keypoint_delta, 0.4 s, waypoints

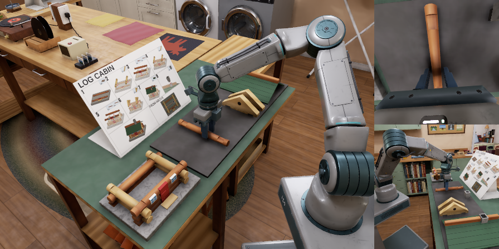R 39 683 772, 0 100 1, 61 -1 79, 34. Camera 721, -4 64 77, 100 6 0

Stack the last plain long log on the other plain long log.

R500512500500500500500500500
